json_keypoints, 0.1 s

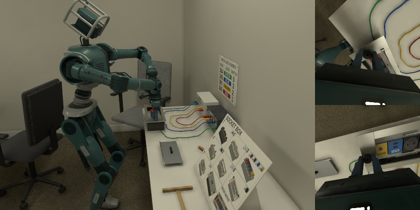R 462 -93 94, -1 1 -100, -24 97 2, 24. L 395 181 99, -1 -2 -100, 86 -52 0, 26. Base. Camera 726 -1610 728, -15 93 -34, 99 15 -3
{"right": {"points": [463.3, -94.5, 213.7, 467.3, -114.4, 93.4, 456.5, -71.4, 94.1]}, "left": {"points": [396.8, 183.6, 218.7, 414.9, 169.5, 98.7, 375.6, 193.3, 98.8]}, "base": [0.0, 0.0, 0.000]}

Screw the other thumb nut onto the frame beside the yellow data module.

{"right": {"points": [464.4, -94.9, 210.9, 467.6, -112.3, 90.7, 458.1, -74.6, 91.3]}, "left": {"points": [396.2, 186.0, 216.7, 411.7, 173.9, 96.7, 377.7, 194.5, 96.8]}, "base": [0.1, -0.1, 0.000]}
